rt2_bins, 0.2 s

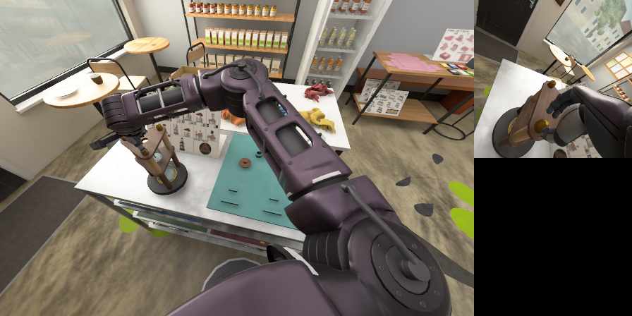R 574 82 1126, 3 -2 -100, 97 25 2, 24, tips 12 20 104, 20 57 105, 5 58 106, -9 36 47, -18 35 43. Base. Head -28 52. Camera 119 -36 1505, 55 -29 -78, -46 -89 0

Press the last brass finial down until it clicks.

0 137 130 133 128 128 128 171 129 128 128 128 129 128 128 128 128 128 127 132 128 128 131 128 128 128 128 128
